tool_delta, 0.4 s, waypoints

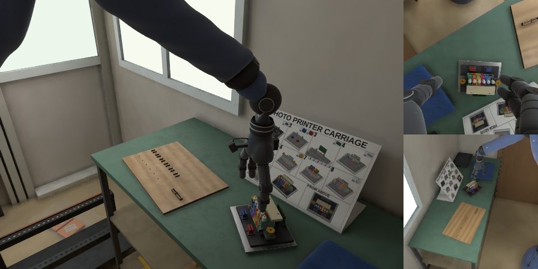R 144 532 683, -2 100 1, -15 -1 99, 118, tips 0 -71 176, 15 69 178, -15 69 178. Base. Camera 736, 0 47 88, 100 1 0

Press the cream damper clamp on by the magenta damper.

done
